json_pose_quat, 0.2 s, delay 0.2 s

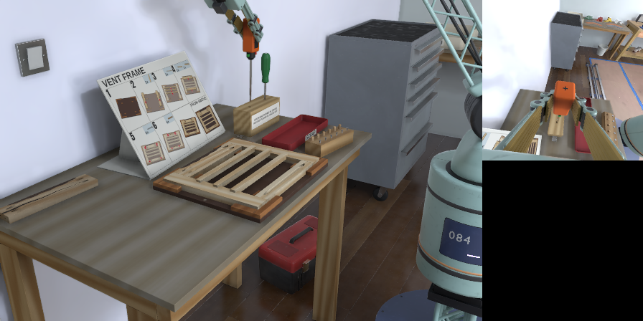R 40 -752 340, -70 1 -71, 1 100 0, 41. Camera 1458 133 627, -77 -50 -40, -54 84 -1
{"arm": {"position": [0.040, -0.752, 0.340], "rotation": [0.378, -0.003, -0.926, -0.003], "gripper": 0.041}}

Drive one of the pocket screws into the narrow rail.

{"arm": {"position": [0.018, -0.675, 0.371], "rotation": [0.378, -0.013, -0.926, -0.002], "gripper": 0.032}}
